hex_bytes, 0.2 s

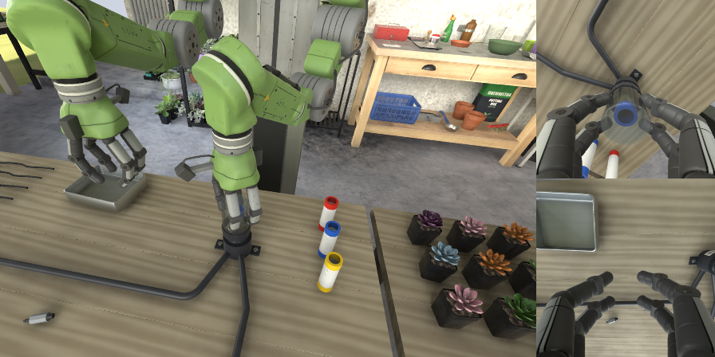R -272 312 381, 0 100 0, 99 0 -17, 30, tips 18 -23 147, 18 23 146, -18 23 146, -18 -23 146. L -44 361 338, 0 100 0, -44 0 90, 36, tips 19 26 146, 18 -26 146, -18 -25 146, -18 26 146. Base. Camera 477, 3 63 78, 100 -5 0

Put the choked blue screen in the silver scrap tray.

800800800800800800C358008008008008008008008008008008008007FA8027007FF7F2B28D6480B7E77F37F38277E780081A7E77F37E67E6800800800
